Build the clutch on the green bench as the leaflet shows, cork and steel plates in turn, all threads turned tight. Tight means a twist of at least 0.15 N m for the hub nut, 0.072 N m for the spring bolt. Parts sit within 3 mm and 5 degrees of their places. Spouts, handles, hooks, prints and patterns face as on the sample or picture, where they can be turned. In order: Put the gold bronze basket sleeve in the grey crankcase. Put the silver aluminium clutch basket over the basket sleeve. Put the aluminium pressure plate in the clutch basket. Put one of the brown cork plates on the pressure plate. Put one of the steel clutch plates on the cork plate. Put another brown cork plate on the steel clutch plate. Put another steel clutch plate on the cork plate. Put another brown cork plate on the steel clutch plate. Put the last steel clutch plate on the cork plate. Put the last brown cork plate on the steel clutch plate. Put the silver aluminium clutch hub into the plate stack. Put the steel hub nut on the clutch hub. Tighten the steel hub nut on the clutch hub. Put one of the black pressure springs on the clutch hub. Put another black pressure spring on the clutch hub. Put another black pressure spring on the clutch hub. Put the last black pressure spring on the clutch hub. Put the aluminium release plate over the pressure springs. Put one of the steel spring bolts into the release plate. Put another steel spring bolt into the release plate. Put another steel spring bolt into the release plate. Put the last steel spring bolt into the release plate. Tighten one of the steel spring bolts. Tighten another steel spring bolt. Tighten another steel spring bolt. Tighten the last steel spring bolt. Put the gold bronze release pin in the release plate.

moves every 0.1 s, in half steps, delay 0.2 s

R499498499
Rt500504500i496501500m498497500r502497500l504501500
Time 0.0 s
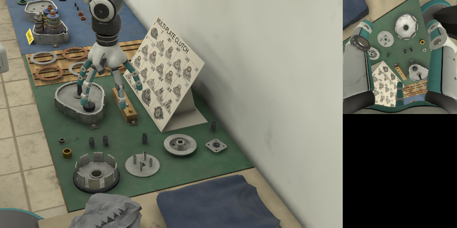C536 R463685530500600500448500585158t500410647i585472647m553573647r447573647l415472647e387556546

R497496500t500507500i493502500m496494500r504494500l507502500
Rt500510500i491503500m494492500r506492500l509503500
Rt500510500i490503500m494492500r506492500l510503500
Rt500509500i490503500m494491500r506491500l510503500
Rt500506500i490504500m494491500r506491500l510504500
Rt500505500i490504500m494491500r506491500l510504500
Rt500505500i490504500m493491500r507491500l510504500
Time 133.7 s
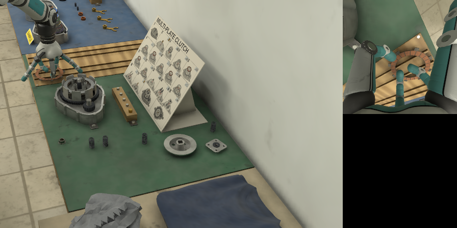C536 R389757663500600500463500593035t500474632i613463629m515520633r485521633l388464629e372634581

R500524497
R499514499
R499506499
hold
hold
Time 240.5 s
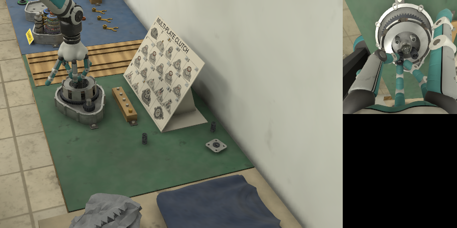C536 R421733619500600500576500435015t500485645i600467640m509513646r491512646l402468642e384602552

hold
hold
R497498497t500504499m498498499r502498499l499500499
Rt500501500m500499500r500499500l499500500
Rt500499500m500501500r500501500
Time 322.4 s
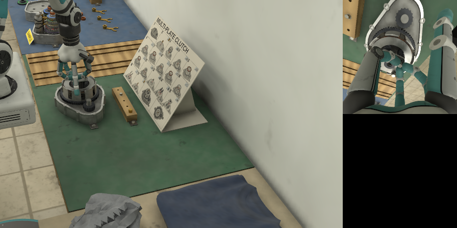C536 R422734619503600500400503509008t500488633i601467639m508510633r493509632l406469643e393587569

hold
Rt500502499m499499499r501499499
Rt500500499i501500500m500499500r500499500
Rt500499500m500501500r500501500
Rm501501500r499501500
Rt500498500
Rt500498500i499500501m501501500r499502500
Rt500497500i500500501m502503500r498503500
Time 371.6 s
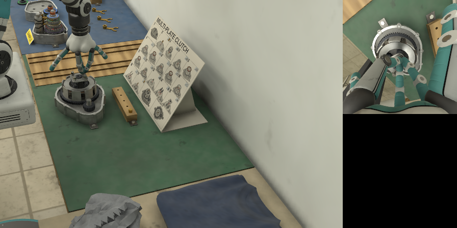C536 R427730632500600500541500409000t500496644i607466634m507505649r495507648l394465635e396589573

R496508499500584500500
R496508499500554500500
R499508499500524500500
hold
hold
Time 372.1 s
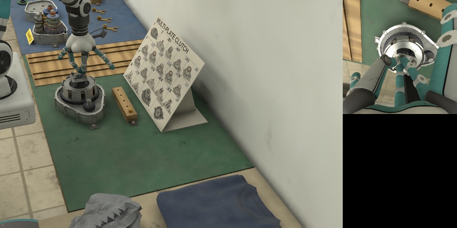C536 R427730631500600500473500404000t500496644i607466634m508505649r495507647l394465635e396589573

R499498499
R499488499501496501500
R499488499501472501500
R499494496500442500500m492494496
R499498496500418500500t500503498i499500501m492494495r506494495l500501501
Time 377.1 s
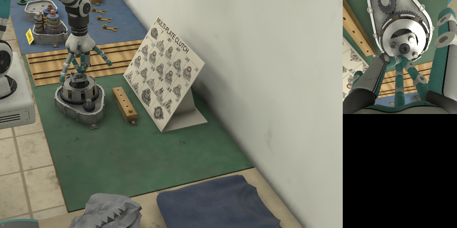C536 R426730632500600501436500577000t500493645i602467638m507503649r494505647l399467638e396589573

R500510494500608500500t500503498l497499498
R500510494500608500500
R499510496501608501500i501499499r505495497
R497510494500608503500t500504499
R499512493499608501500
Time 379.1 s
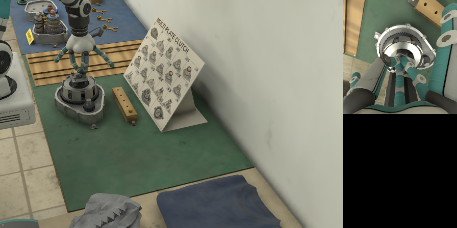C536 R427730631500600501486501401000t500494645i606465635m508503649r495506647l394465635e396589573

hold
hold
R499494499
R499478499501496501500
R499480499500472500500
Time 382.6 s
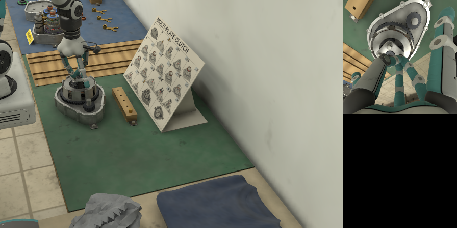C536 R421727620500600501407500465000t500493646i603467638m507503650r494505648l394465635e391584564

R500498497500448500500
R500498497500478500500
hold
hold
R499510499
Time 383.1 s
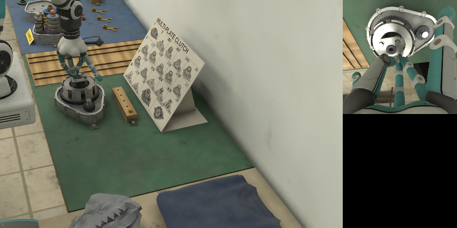C536 R421727619500600500435500424000t500493646i603467638m507503650r494505648l394465635e391584563

R499518499501504499500
R500514497500530500500t500503499
R500510500500560500500t500503499r504497498
R500508500500584500500m495499498
R500508500500598500500t500505497i505499496m493497497r505495497l498500499
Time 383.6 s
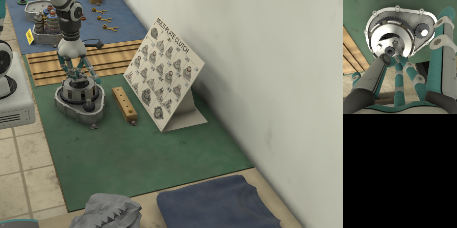C536 R421728619500600500429500430000t500492646i603467638m507502649r494505648l394465635e392585565

R501508499501606501500i505498496l498500498
R500508497501608501500i505498495m492497497l497499498
R500508497500606500500
R500508497500606500500i503499497m492496497r506495497
R500508497500608500500
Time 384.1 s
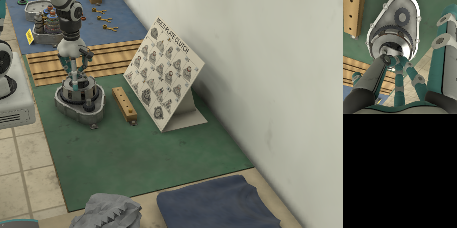C536 R421729619500600500402500520000t500493646i606465635m507502649r494504648l394465635e392585565

R501508496500608500500l501500500
R501510496500606500500t500506497r506495496
R501510496501606501500m491496495r507494495l502501502
R500510494501608501500t500508496i504499497m490495495l502501502
R500510494500608500500t500509495r508493494
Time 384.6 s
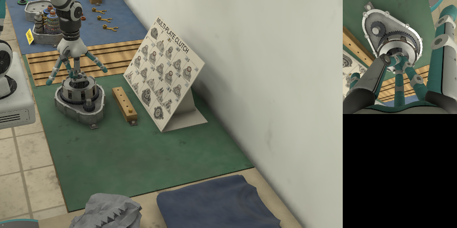C536 R421728619500600500461500592000t500492646i605466636m507501649r495504649l393465634e392585565

R499510496499608501500t500509495i503499498m489493494r508492494
R499510496499606501500t500510494r509491493l502501501
R500508494499606501500m488492493l502501501
R497508494500608500500t500511493i499500500m488491492r510490492l502501502
R497510494500608500500t500512493i498501501m487491492l502501501
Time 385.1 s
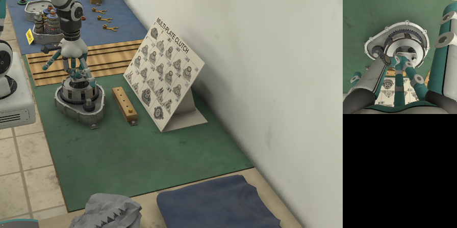C536 R421729620500600501546499589000t500493646i607465634m507501649r495504648l395466636e392585565

R497510494500606503500t500513492i497501502m487490491r511489491l502501502
R497510494500606503500t500513491i495502504m486489490r511488490
R497510494500608500500t500514491i495502504l502500501
R496508496500608500500t500515490i495502503m485488489r512487489
R496508496500608503500t500516490i497501502m485487489
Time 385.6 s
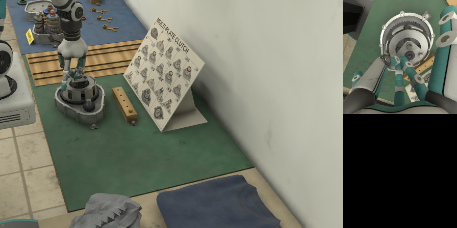C536 R422729619500600501600500501000t500493646i603466637m507501649r495504648l398467638e392585565

R496510496500608503500t500516489i498501501m484486488r512486488l502501501
R497510497501606501500t500517489i498500501r512485488
R497510497500606500500t500517488m483485487r513485488l502501501
R497510497500608500500t500518487i498500501m483484486r513484487l502501501
R496510499501608501500i498501501m482484485r514483486l502501501
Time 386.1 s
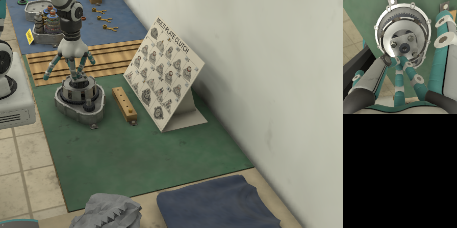C536 R422729619501600501557500418000t500494645i599468640m507501649r496504648l401468640e392585565

R497510497501596501500t500519486m481483485l502500501
R499510499501582501500t500520486i498501502m481483484r514482485l502500501
R497510500500556500500t500517488m483485486r512484487
Rt500513491i500500501m485488489r510487490l500500501
Rt500509494i502499499m488492492r508491493l498500499
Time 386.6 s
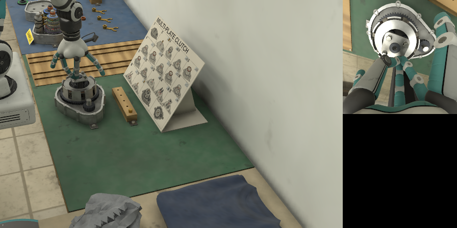C536 R422729619500600500476501403000t500495645i597469641m507501649r496504648l404469641e392585565

Rt500507496i504499497m489494494r506493495l496499498
Rt500508495i504498497m488493494r507492494l496499497
R499502499t500509494i504499497m487492493r507491493l496499497
R499492499t500510493m487491492r508490493l497499498
R499490499501480501500t500511493
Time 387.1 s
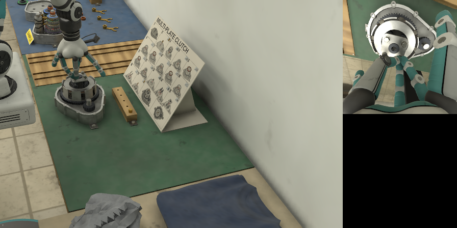C536 R421729619501600500471500404000t500494646i600468639m508502650r496504648l401468639e392585565

R497494497501450501500t500512493m486490491r510489492
R499498496500424500500i499500500m486489491r510488491l501500501
R500498497500406500500t500509495i493502504m488492493r508491493l507502504
R501498499500396500500t500502499m493498497r504497497
R500498497500394500500t500500499m493499498r504498498l507502504
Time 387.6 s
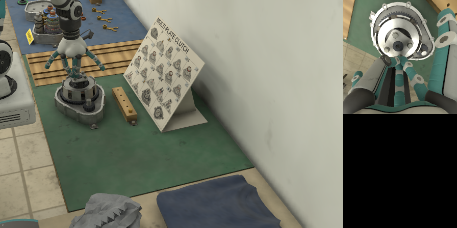C536 R421727619500600500512500401000t500494645i601467638m507502650r495504648l398467638e391584563

R500498497500394500500i500500501r504498498l501500501
R500498497500396500500i503499499l497499499
R500500497501396499500i504499498l495499497
R499500499501394499500i503499498l496499497
R499498499500394500500i503499498l497499498
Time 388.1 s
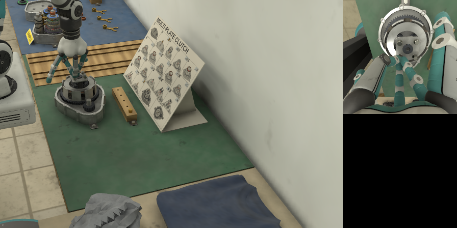C536 R421727619500600500589500454000t500492646i598468641m507503650r495505649l403468641e391584563

R500498497500394500500t500502499
R500500497500394500500m494498497
R500500497500394500500r504497497
R499498499499396499500i501500499
R500498497499396499500
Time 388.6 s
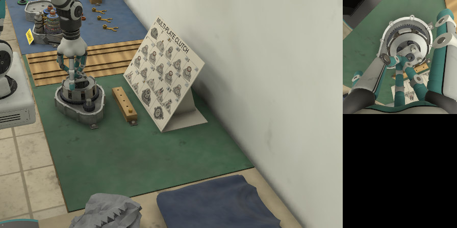C536 R421727619500600501587500549000t500493646i601467639m507503650r495505649l399467638e391584563

R500498497500394500500
R500500497500394500500
R499500499500394500500
R499498499500394500500
R500498497500396500500
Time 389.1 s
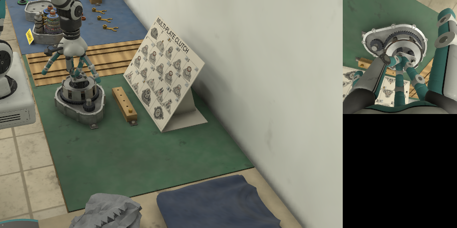C536 R421727619500600500508500600000t500493645i602467638m507503650r495505648l399467639e391584563

R500498497501396499500
R500498497501394499500r503497498
R499498499500394500500
R499500499500394500500
R500500497500394500500
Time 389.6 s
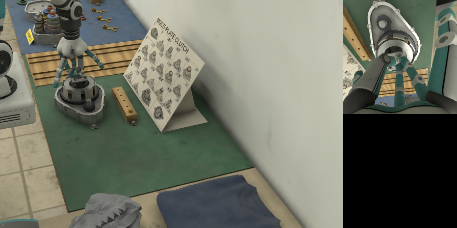C536 R421727619500600501422500563000t500493645i602467638m507503650r494505648l399467639e391584563

R500498497500394500500
R500498497501396499500
R500498497501396499500
R500498497499400499500
R499498499499414499500
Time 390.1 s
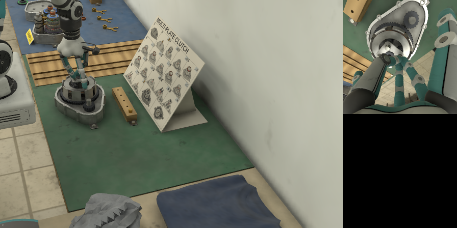C536 R421727619500600501404500471000t500493645i602467638m507503650r494505648l399467639e391584563

R499500499500438500500
R500498497501470501500r504497498
R500498497
R500498497501500499500
hold
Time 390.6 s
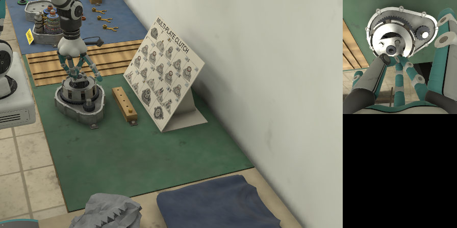C536 R421727619500600500435500424000t500493645i602467638m507503650r494505648l399467639e391585564

R499498499500500500500
R499504499
R500514497
R500516497500514500500
R500510497500542500500m495499498
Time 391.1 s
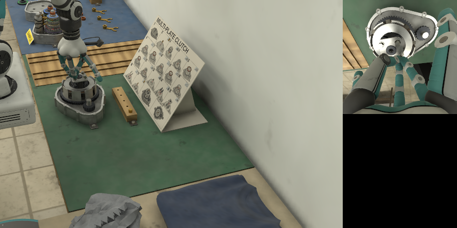C536 R421728619500600500435500424000t500493645i602467638m507503650r494505649l399467639e391585564

R500510500500570500500
R500510500500590500500
R500510497501602501500m494500499r503498498
R500510497501606501500
R501508499500606500500
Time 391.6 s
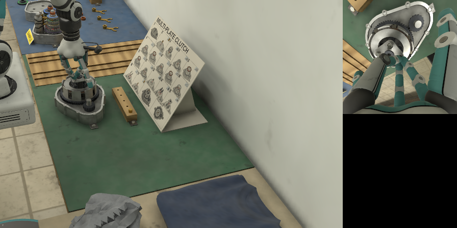C536 R421729619500600500408500460000t500492646i602467638m507502649r495505648l399467639e392585565

R501508499500606500500t500502499m495501499
R500510497500608500500
R500508497500608500500t500501499
R500508497500606500500
R501508496501606501500t500512492m488492492r510490492l499500499
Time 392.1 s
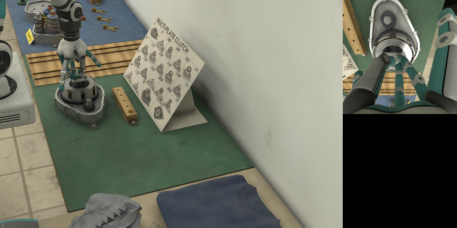C536 R421729619500600500421500562000t500492646i602467638m507501649r494504648l399467639e392585565

R501508496501608501500i499500500r510489492l500500499
R500508494500608500500t500510495m489494494r508492494
R500508494500606500500t500510495m488493494r509491494
R499508496499606501500t500511494i501500500m488492493r509490493l499500500
R499508496500608503500t500512493m487491492r510489492l500500501
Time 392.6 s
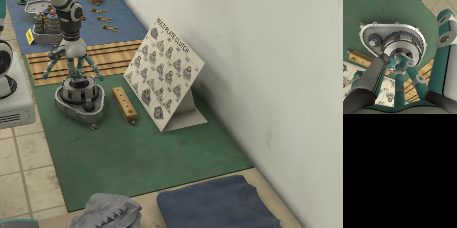C536 R421729620501600501507499600000t500493645i601468638m507501649r495504648l399467638e392585565

R499510496500608500500t500512492i500500501m486490491r510489491
R497510494500606500500t500514492i498500501m486489491r511488491
R497508494500606503500t500515491m485488490r512488490l502501501
R497510494500608503500t500515490r512487489
R496510496499608501500t500516489i499500501m484487488r512486488l502501501
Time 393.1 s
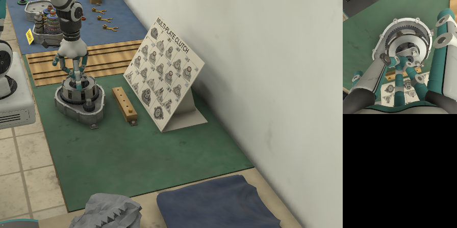C536 R422729619501600501586499550000t500494645i601467639m507501649r495504648l399467639e392585565

R496510496500606500500i499501501m483486488r513485488
R497510497501606501500t500517488i498501501m483486487r513485487l502500501
R497510497501608501500i498501501m483485486r513484487
R497510497500608503500t500518488i498501501m482485486l502500502
R497510497500606503500t500518487m482484485r514483486l502501501
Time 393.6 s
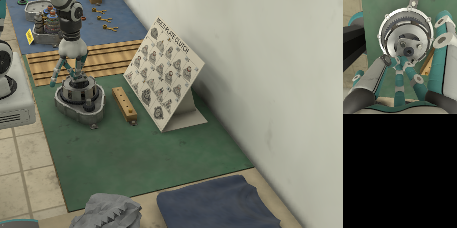C536 R422729619501600501590500456000t500494645i598468640m507501649r496504648l402468640e392585565

R497510497500606500500t500519486i498500501l502501501
R497510497500608500500t500519486i498500501m481483484r514482485l502501501
R497510497501604501500t500520485m480482483r515481484l501500501
R499510499501592501500t500521484i498501501l502501501
R499510499500574500500i498501501m479481482r515480483l502501501
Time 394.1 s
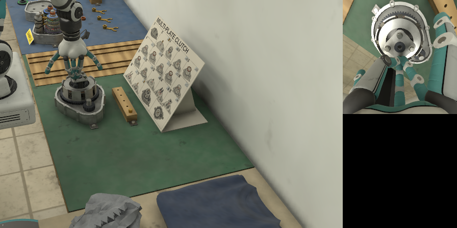C536 R422729619500600500514500401000t500495645i596469641m508501649r496504648l404469641e392585565

R499510499500542500500t500522483i497501502m479480481r515480482l502501501
Rt500522482m478480480r516479481l502500501
Rt500523482i498501501m478479480
Rt500524481i498501501m477479479r517478480l502501501
R499508499t500518487i493502503m481484485r513483486l507502503
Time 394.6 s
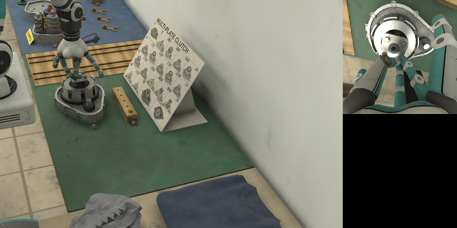C536 R421729619500600500471500404000t500495644i593470643m508501649r496504648l407470643e392585565

R499498499t500511491i493502503m485489489r510488490
R499490499500494500500t500505496i493502503m489495494r506493495l507502503
R499492499500468500500t500498499i493502503m493500498r502499498l507502503
R500494497500440500500t500499500i502499499m494501499l498500500
R500498497500416500500i509497496m494500498r503499498l491497496
R500498497500402500500i513496494l487496494
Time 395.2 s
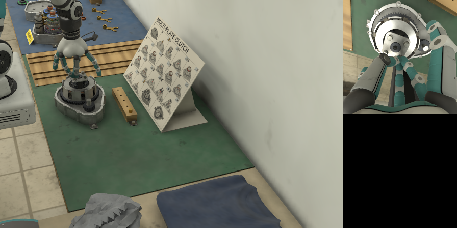C536 R421728619500600500487500401000t500493645i584473647m507502650r495505648l416472647e391585564

R500498497500396500500i512496494l489496494
R500498497500394500500i508497495l492498495
R499500499500394500500i505498497l495498497
R499500499500394500500i503499498
R500498497500394500500i502500499l498499499
